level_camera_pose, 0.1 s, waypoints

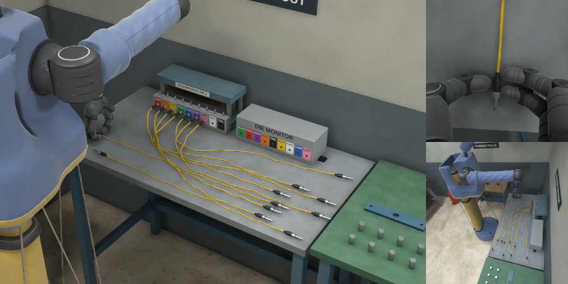R -462 1411 2220, 0 100 -1, -53 -1 -85, 17, tips 0 -22 159, 15 18 160, -15 17 160. Base. Camera 1414, 0 55 84, 100 0 0
R384853805500600499447499415017t500500500i500500500m500500500 B500500500

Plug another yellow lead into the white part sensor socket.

R384853805500600499447499415006t500505500i500494500m500493500
